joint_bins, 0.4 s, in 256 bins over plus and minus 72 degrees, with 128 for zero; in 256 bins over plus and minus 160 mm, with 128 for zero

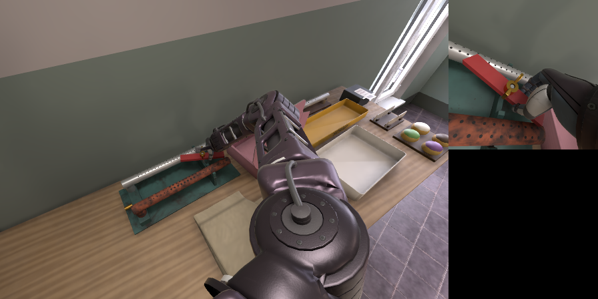R joints 69 61 -124 64 33 -19 109, 484 -495 113, 7 9 -99, 76 -66 -1, 23, tips 14 20 104, 15 56 105, 3 55 105, -11 55 102, -23 52 92. Torso joints 936. Base. Head -54 48. Camera 97 -67 774, 40 -55 -74, -81 -59 0

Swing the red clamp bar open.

132 123 112 112 130 160 114 27 128 128 128 128 128 128 128 128 128 128 128 128 129 126 128 128 128 128 128 128 128
